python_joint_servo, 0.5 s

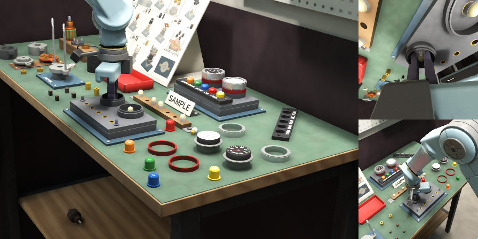R joints -14 33 -13 114 2 40 22, 517 27 44, 0 0 -100, -65 -76 0, 10. Torso joints 501. Camera -80 -1146 496, 52 78 -36, 84 -55 3
arm.servo_j([-0.239, 0.571, -0.235, 1.998, 0.043, 0.696, 0.388])
arm.gripper.move(0.010)
torso.move(0.501)

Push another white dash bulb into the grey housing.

arm.servo_j([-0.230, 0.570, -0.227, 1.998, 0.051, 0.695, 0.380])
arm.gripper.move(0.025)
